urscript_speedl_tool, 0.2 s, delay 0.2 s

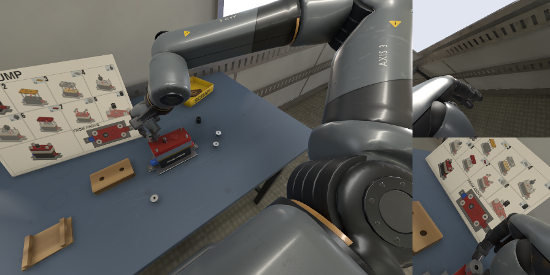R -166 338 314, -3 100 -1, -81 -1 59, 7, tips 17 30 123, 25 61 125, 6 45 63, -14 43 57. L -620 273 -150, -1 100 0, 97 1 -23, 96, tips 17 13 122, 29 -106 123, 6 -107 125, -18 -107 121. Base. Camera 1285, 0 74 67, 100 0 0

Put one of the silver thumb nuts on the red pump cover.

speedl(in_tool([0.001, 0.000, 0.014, 0.00, 0.00, 0.00]), a=5) # right
rq_move(255) # right
set_thumb([0.000, 0.000, 0.000]) # right
set_index([0.000, 0.000, 0.000]) # right
set_middle([0.000, 0.000, 0.000]) # right
set_ring([0.000, 0.000, 0.000]) # right
speedl(in_tool([0.000, 0.000, 0.000, 0.00, 0.00, 0.00]), a=5) # left
rq_move(0) # left
set_thumb([0.000, 0.000, 0.000]) # left
set_index([0.000, 0.000, 0.000]) # left
set_middle([0.000, 0.000, 0.000]) # left
set_ring([0.000, 0.000, 0.000]) # left
set_base([0.000, 0.000, 0.00])
